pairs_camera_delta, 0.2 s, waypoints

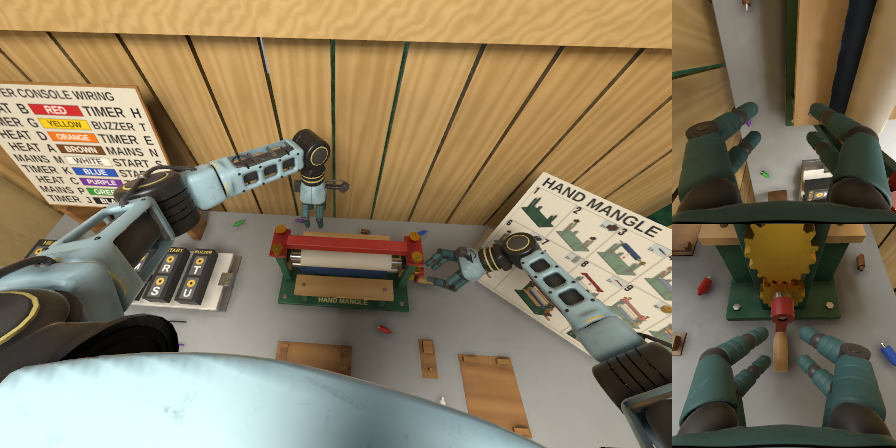R 282 140 724, -69 35 64, 8 -84 54, 31, tips 18 -24 131, 19 23 131, -19 23 131, -19 -23 131. L -59 -27 729, -1 63 77, -7 77 -63, 53, tips 18 35 131, 19 -35 131, -19 -35 131, -19 35 131. Base. Camera 1548, 0 -55 -84

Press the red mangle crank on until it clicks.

R: position x=-13 y=-1 z=+0 grip=+1 thumb thumb_x=+0 thumb_y=+0 thumb_z=+0 index index_x=+0 index_y=+0 index_z=+0 middle middle_x=+0 middle_y=+0 middle_z=+0 ring ring_x=+0 ring_y=+0 ring_z=+0 | L: position x=+0 y=+0 z=+0 grip=-1 thumb thumb_x=+0 thumb_y=+0 thumb_z=+0 index index_x=+0 index_y=+0 index_z=+0 middle middle_x=+0 middle_y=+0 middle_z=+0 ring ring_x=+0 ring_y=+0 ring_z=+0
